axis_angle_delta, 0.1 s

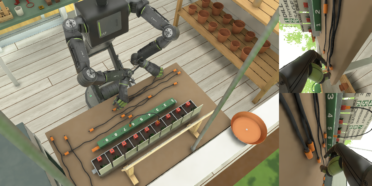R 444 -180 834, 1 -79 -61, 100 0 1, 14, tips 15 26 124, 15 68 126, 6 44 74, -10 40 66, -21 39 60. L 377 227 832, 1 79 -61, -100 0 -1, 14, tips 15 -26 124, 15 -67 125, 6 -44 74, -10 -41 66, -21 -39 60. Base. Camera 1137 -503 2206, -43 31 -85, 55 83 3

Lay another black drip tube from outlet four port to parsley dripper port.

right position: 0.0 -0.1 2.1; rotation: -0.81 -0.15 -0.57 0.1; gripper: 1.5; thumb: 0.0 -0.1 0.0; index: 0.0 0.0 0.0; middle: 0.0 0.0 -0.1; ring: 0.0 0.0 0.0; little: 0.0 0.0 0.0
left position: 0.0 0.0 1.9; rotation: 0.79 0.50 0.34 0.2; gripper: 1.4; thumb: 0.0 0.0 0.0; index: 0.0 0.0 0.0; middle: 0.0 0.0 -0.1; ring: 0.0 0.0 0.0; little: 0.0 0.0 0.0
base: 0.0 0.0 0.0
